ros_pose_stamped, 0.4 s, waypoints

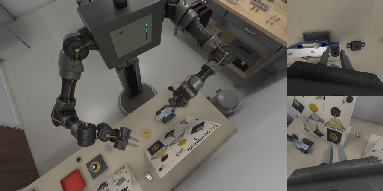R 538 -251 1048, 53 47 -71, 66 -75 0, 17. L 450 110 930, 0 0 -100, 22 98 0, 33. Base. Camera 617 -207 1837, -36 17 -92, 52 86 -4
right_pose: {position: {x: 0.5383, y: -0.2514, z: 1.0480}, orientation: {x: -0.865, y: -0.327, z: -0.356, w: 0.136}}
right_gripper: {position: 0.0167}
left_pose: {position: {x: 0.4501, y: 0.1103, z: 0.9303}, orientation: {x: 0.110, y: 0.994, z: -0.001, w: 0.002}}
left_gripper: {position: 0.0332}
base: {forward: 0.0000, left: 0.0000, turn_left: 0.000}

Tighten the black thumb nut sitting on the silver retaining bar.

right_pose: {position: {x: 0.5382, y: -0.2510, z: 1.0480}, orientation: {x: -0.867, y: -0.329, z: -0.350, w: 0.132}}
left_pose: {position: {x: 0.4493, y: 0.1101, z: 0.9301}, orientation: {x: 0.112, y: 0.994, z: -0.001, w: 0.002}}
left_gripper: {position: 0.0002}
base: {forward: 0.0000, left: 0.0000, turn_left: -0.001}
